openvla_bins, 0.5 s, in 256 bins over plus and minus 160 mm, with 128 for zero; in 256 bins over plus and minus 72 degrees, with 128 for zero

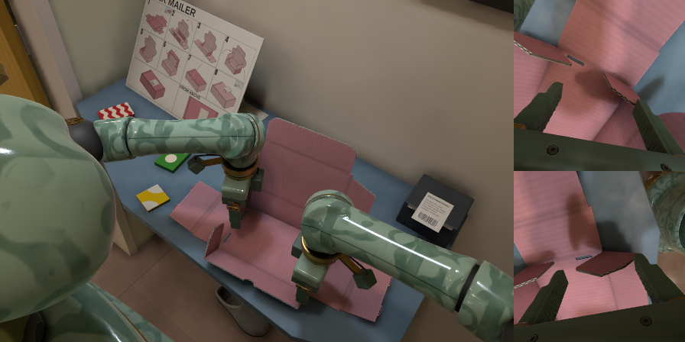R 104 201 751, -1 62 79, -50 68 -53, 80. L -34 74 855, -1 65 76, 21 -74 64, 85. Base. Camera 761, 3 -67 -74

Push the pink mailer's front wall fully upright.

143 107 145 128 128 128 185 126 132 126 128 128 128 197 128 128 128
